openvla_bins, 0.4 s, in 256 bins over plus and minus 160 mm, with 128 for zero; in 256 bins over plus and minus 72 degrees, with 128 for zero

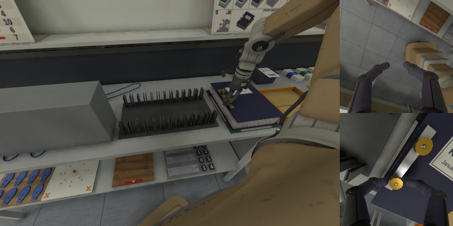R 292 -51 621, 0 69 72, 77 -46 44, 32, tips 0 -24 130, 0 24 131. L -502 244 121, 0 70 72, 80 -43 42, 30, tips 0 24 146, 0 -23 147. Base. Head -37 46. Camera 480, 0 -69 -72

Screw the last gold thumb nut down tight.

128 128 128 128 126 126 60 128 130 128 128 126 128 128 128 128 128 128 128 61 128 128 128 128 128 128 128 128 128 128 128
